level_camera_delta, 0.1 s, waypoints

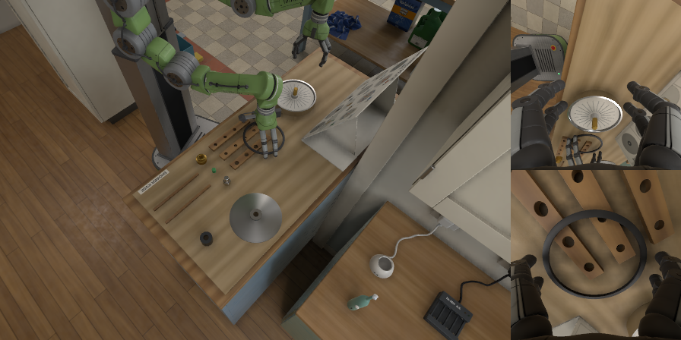R 49 931 671, 0 100 1, -23 0 97, 126, tips 18 -90 136, 18 89 137, -18 90 137, -18 -90 137. L 228 840 988, -6 99 -13, 92 0 -40, 91, tips 18 54 147, 18 -53 147, -18 -54 147, -18 54 146. Base. Camera 1835, 2 87 49, 100 -2 0

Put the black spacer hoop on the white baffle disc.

R500507499500500500499t500500500i500500500m500500500r500500500 L500500500500498500500t500500500i500500500m500500500r500500500 B500501500
